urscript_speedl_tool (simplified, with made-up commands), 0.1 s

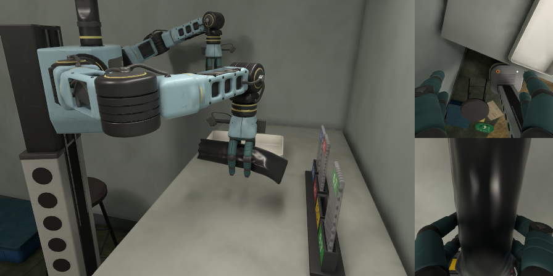R 86 310 658, -1 100 -1, 24 1 97, 44, tips 19 -30 131, 19 30 130, -19 30 131, -19 -32 131. L 24 167 1215, 0 100 0, 9 0 -100, 112, tips 19 66 131, 19 -66 131, -19 -66 131, -19 66 131. Base. Camera 412, 0 34 94, 100 0 0

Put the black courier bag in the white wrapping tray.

right: speedl(in_tool([0.023, 0.275, 0.004, 0.00, 0.00, 0.00]), a=5)
right: rq_move(157)
right: set_thumb([0.000, 0.000, 0.000])
right: set_index([0.000, 0.000, 0.000])
right: set_middle([0.000, 0.000, 0.000])
right: set_ring([0.000, 0.000, 0.000])
left: speedl(in_tool([0.000, 0.000, 0.000, 0.00, 0.00, 0.00]), a=5)
left: rq_move(0)
left: set_thumb([0.000, 0.000, 0.000])
left: set_index([0.000, 0.000, 0.000])
left: set_middle([0.000, 0.000, 0.000])
left: set_ring([0.000, 0.000, 0.000])
set_base([0.000, 0.000, 0.00])
